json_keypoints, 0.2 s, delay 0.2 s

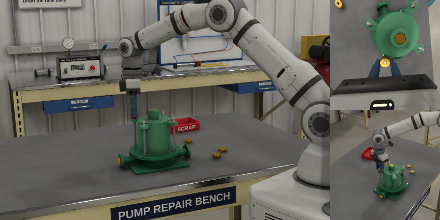R 696 154 174, 0 0 -100, -82 57 0, 28. Camera -557 1069 544, 74 -63 -23, -65 -76 -2
{"arm": {"points": [696.7, 154.2, 294.3, 715.9, 139.9, 174.3, 676.5, 167.6, 174.3]}}

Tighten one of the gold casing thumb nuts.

{"arm": {"points": [696.4, 154.9, 294.0, 713.1, 127.0, 174.2, 679.7, 180.6, 173.7]}}
